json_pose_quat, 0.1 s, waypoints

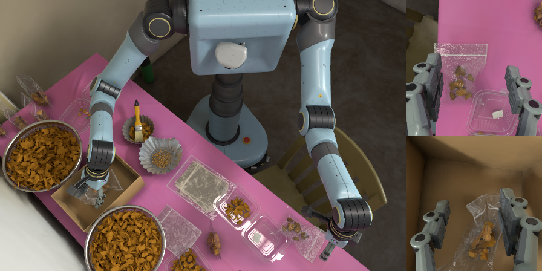R 507 -519 61, 36 -39 -85, -60 -79 11, 58. L 704 219 130, 19 8 -98, 76 -64 10, 72. Camera 785 -150 1081, -43 2 -90, 6 100 0
{"right": {"position": [0.507, -0.519, 0.061], "rotation": [0.138, 0.916, -0.290, 0.242], "gripper": 0.058}, "left": {"position": [0.704, 0.219, 0.130], "rotation": [0.004, 0.899, 0.424, 0.106], "gripper": 0.072}}

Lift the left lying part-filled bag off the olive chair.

{"right": {"position": [0.507, -0.509, 0.141], "rotation": [0.140, 0.915, -0.289, 0.242]}, "left": {"position": [0.694, 0.219, 0.070], "rotation": [-0.029, 0.905, 0.423, 0.045], "gripper": 0.062}}
